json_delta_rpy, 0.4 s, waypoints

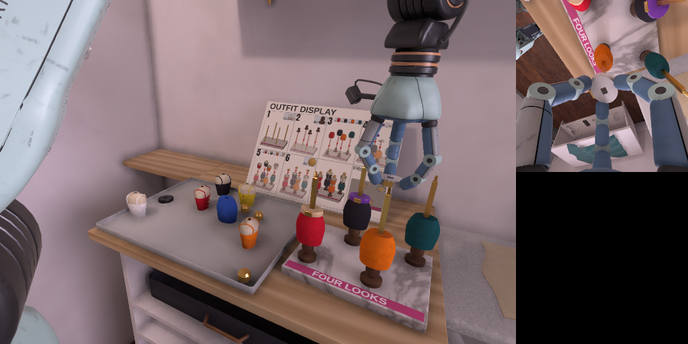R 302 -399 225, -1 1 -100, 25 -97 -1, 32, tips 0 -22 146, 21 12 146, -21 12 146. Base. Camera -143 -244 385, 93 11 -36, 13 -99 3

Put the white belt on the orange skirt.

{"arm": {"position": {"x": -1.3, "y": -2.4, "z": -4.1}, "rotation": {"roll": 0.0, "pitch": 0.0, "yaw": -1.5}, "grip": 0.11, "thumb": {"thumb_x": 0.0, "thumb_y": 5.6, "thumb_z": -2.5}, "index": {"index_x": -10.1, "index_y": -5.0, "index_z": -4.0}, "middle": {"middle_x": 9.2, "middle_y": -3.3, "middle_z": -3.2}}, "base": {"forward": 0.0, "left": -0.1, "turn_left": 0.0}}
